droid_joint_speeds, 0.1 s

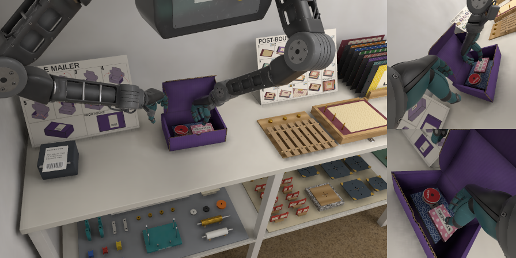R joints -57 -6 -13 105 -10 -14 -10, 119 -88 64, -1 1 -100, 95 30 -1, 23, tips 15 29 124, 21 67 125, 4 67 125, -12 62 122. L joints -13 59 -74 121 122 25 -110, 127 89 159, 18 -18 -97, -53 81 -25, 64, tips 16 -11 125, 21 -87 126, 4 -91 125, -12 -93 122. Torso joints 763. Base. Camera -752 426 908, 66 -36 -66, -46 -89 3

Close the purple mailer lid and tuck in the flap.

[-0.25, 0.78, -0.35, 0.60, -0.09, -0.68, 0.87, 0.73, -0.003, -0.018, 0.004, 0.000, 0.000, 0.000, 0.000, 0.011, 0.000, 0.000, 0.000, 0.000, -0.08, 0.21, 0.23, 0.41, 0.14, 0.38, 0.35, 0.21, 0.000, 0.000, 0.000, 0.000, 0.000, 0.000, 0.000, 0.000, 0.000, 0.000, 0.000, 0.000, 0.004, 0.000, 0.000, 0.00]
